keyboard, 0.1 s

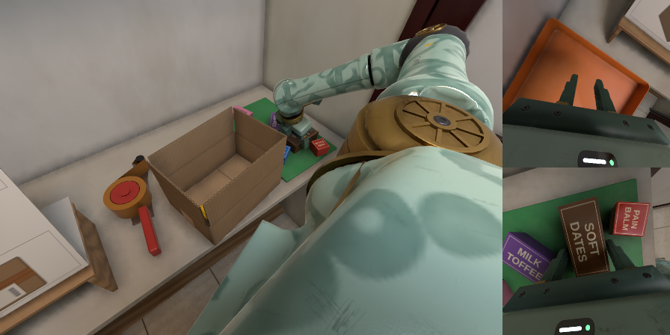R 154 517 555, 27 94 22, 63 0 -78, 72. L -520 364 -288, -36 90 24, 54 -1 84, 32. Base. Head -57 50. Camera 548, 0 77 64, 100 0 0

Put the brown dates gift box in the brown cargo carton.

R> x6
